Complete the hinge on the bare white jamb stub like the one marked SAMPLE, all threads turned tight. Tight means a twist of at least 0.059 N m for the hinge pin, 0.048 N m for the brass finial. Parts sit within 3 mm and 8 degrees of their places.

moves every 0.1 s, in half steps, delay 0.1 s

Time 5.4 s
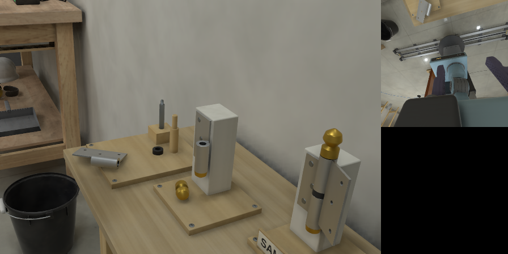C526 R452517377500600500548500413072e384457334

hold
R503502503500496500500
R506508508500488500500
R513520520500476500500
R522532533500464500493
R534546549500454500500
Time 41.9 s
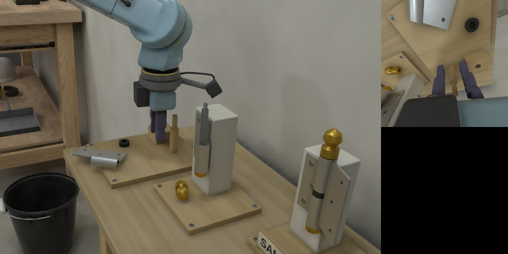C526 R492585414500600501467499595027e414508411

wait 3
R500492500
R499484502498498499500
R499470504496492499500
R500460508494484498500
R501452513489472495500
R502452523483460493500
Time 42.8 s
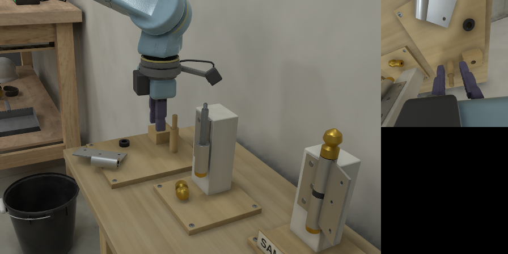C526 R491579414501600499461502592027e413505410

R501462535474448495500
R500474544470438496500
R498490551467434499500
R498502553466436501500
R499514558464434504500
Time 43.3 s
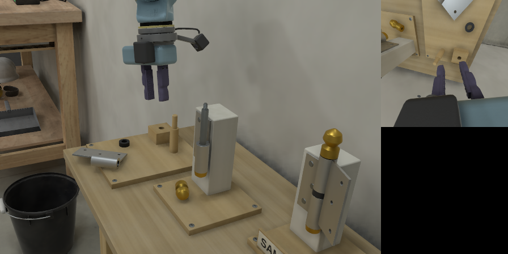C526 R491570424511597479423522560027e409505411

R499518558461436508500
R501526558460438510500
R499534556459442514500
R498542553456442517500
R499548548458446517500
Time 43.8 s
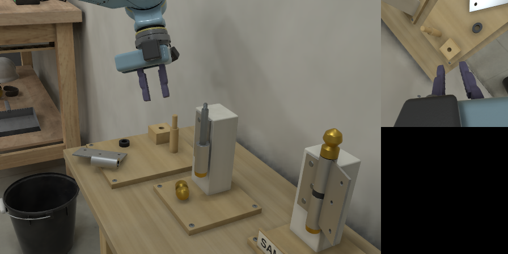C526 R491576439524586456403525496027e411519418

R501546535462456517500
R501540527469464514500
R500532516478474511500
R499520510486484506500
R499510504
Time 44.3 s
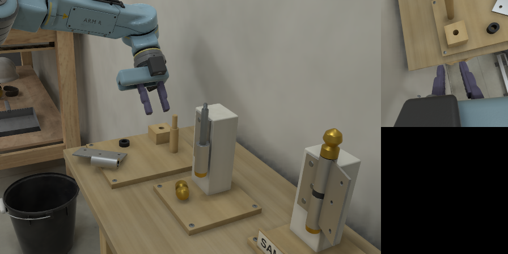C526 R491587449533574441411503454027e416537423

R500504500498500501500
hold
hold
hold
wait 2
R498496493505496505500
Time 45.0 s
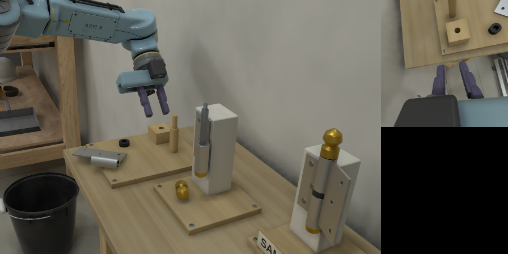C526 R491588449534572440413500452027e417539423

R494492486511494511500
R485490473520490518500
R477490463527488524500
R472488453529486529500
R469492448535482530500
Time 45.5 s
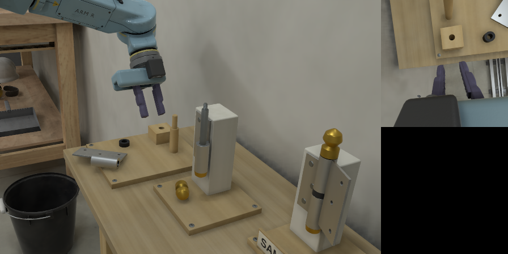C526 R488587444528583452416497445027e412522420

R466496443537480531500
R465496440539480532500e515398421
R464500442541478532500
R470502452534482526500
R481502470524488517500
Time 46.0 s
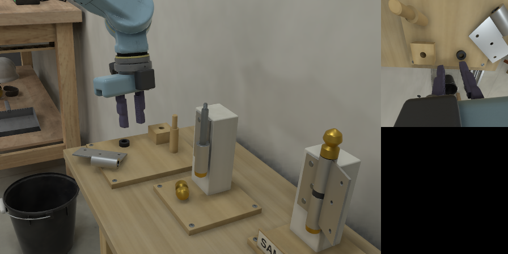C526 R479586429507599489430497429027e414494400

R491504487514492510500
R497502495
hold
hold
hold
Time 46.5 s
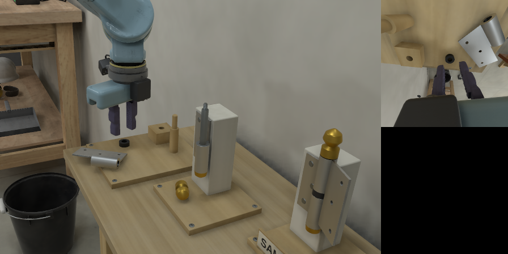C526 R476586425499600501435500424027e418488392

hold
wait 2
R500510500
R500520500
R500528500
R500528500498500499500
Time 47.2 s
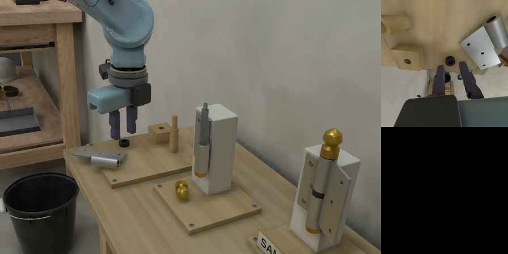C526 R476589425499600501435500424027e419489393

R500522500
R498514501500500500494
R497506497
R497502497
R499498498
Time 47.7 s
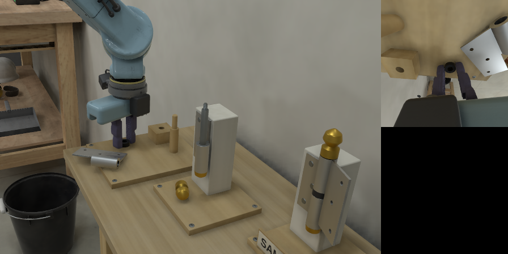C526 R476593424500600500435500424021e420491395

hold
R500500500500500500479
R500500500
hold
hold
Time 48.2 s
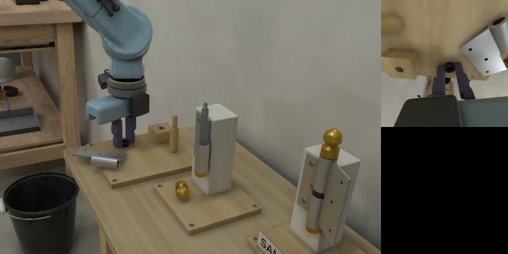C526 R476593424500600500435500424018e420491395

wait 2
R500494500
R501486498500498500500
R504472495500492500500
R511460489500482500500
R521444475500466500500
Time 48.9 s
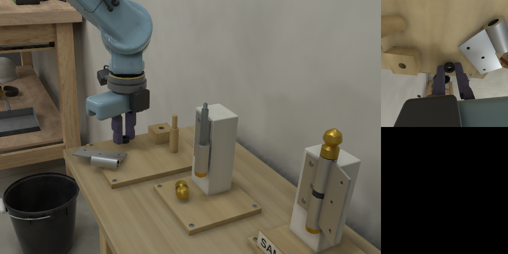C526 R476590424500600500437500423018e419489393

R532432461500452500500
R544426446500442500500
R553424436500436500500
R559424427500432500500
R561426423499430502500
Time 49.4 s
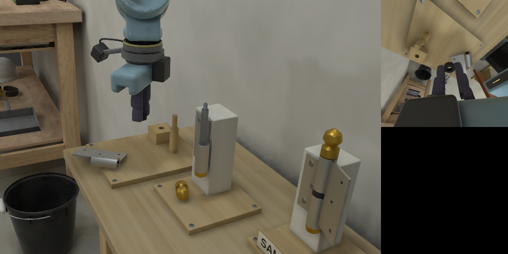C526 R486572412500600501478501402018e423480379

R561430423499428502500
R560436425500430500500
R556446431500430500500
R551460437500432500500
R537480454500446500500
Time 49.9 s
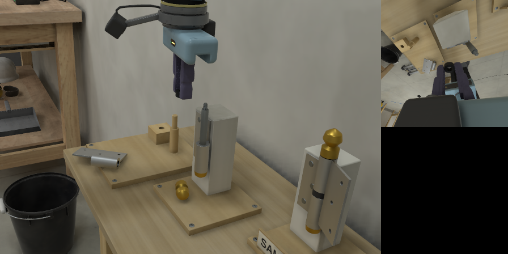C526 R502554392500600500542501409018e431476362

R526492468500460500500
R515502483500476500500
R506506493500488500500
R501506498
hold
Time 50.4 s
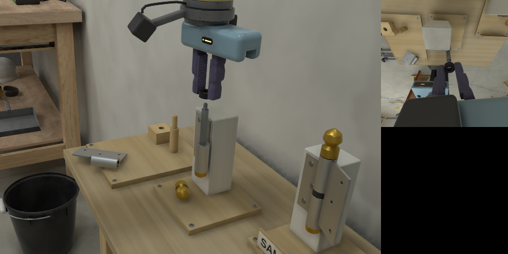C526 R508551384500600500570501428018e435477357

hold
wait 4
R499502502
R499504502
R500508500501500498500
R500510500
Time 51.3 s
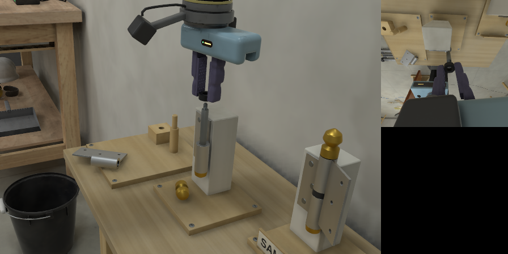C526 R508552384500600500570500428018e435477357

R500510500
R500512500
R500512500
R500512500
R500512500
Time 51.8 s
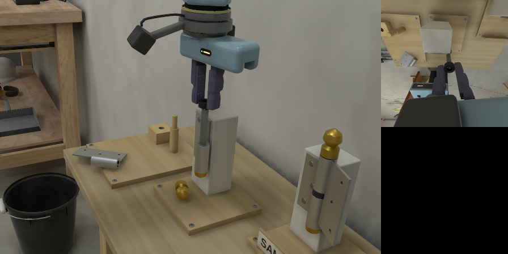C526 R508555384501600501570500428018e436477357

R500512500
R500512500
R500512500
R500512500
R500512500
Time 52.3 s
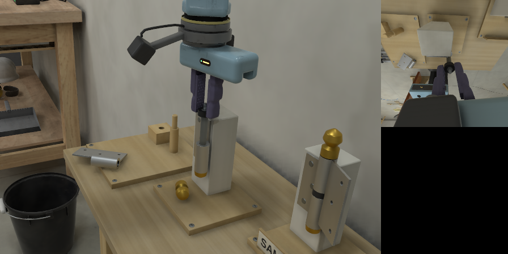C526 R508558384500600501570500428018e437478358

R500510500
R500510500
R500512500
R500512500
R500512500
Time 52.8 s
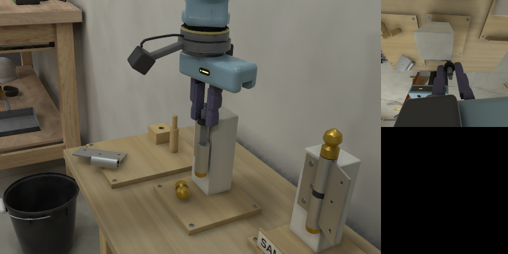C526 R508561384500600501570500428018e437479358

R500510500
R500512500
R500512500
R499512502
R499512502
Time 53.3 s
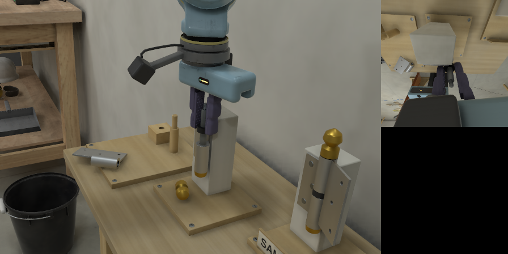C526 R508565384501600501570500428018e438480358

R500512500
R500512500
R500510500
R499510502
R499510502
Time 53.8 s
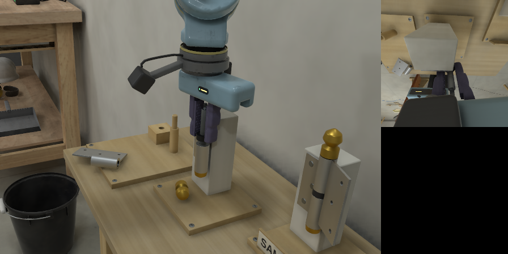C526 R508568384501600501570500428018e439481359

R499510502
hold
R500504500
hold
hold
R499502502502500501510
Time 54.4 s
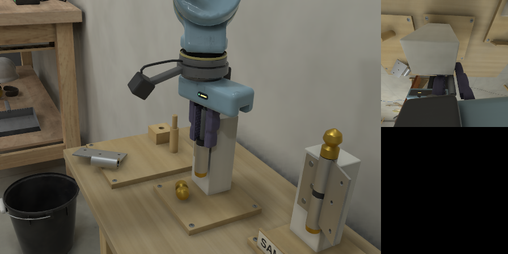C526 R508569384501600500570500428018e440481359

R497502503502500501508
R497502503
hold
hold
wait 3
R500492500
